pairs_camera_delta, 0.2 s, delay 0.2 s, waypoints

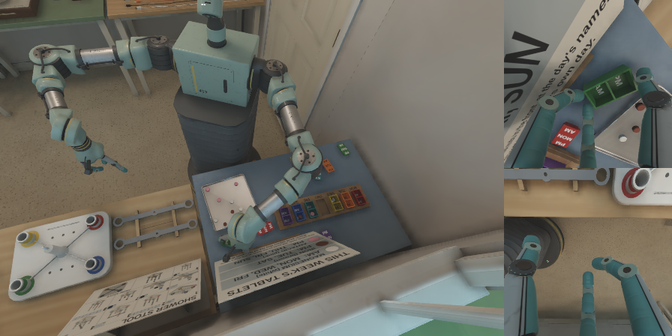R -596 -11 930, -7 46 88, -98 -22 4, 62, tips 0 -85 146, 13 8 147, -14 8 147. L -44 289 902, -8 46 88, -99 -10 -3, 61, tips 0 85 146, 13 -8 147, -13 -8 147. Base. Camera 959, 7 -47 -88

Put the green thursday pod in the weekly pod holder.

R: position x=+0 y=+0 z=+0 rotation rx=+0.2 ry=-0.3 rz=+0.1 grip=-1 thumb thumb_x=+0 thumb_y=+1 thumb_z=+0 index index_x=+0 index_y=+0 index_z=+0 middle middle_x=+0 middle_y=+0 middle_z=+0 | L: position x=+0 y=+0 z=+0 rotation rx=-0.1 ry=+0.2 rz=+0.5 grip=-9 thumb thumb_x=+0 thumb_y=-16 thumb_z=+0 index index_x=+0 index_y=+0 index_z=+0 middle middle_x=+0 middle_y=+0 middle_z=+0 | base forward=+0 left=+0 turn_left=-0.1
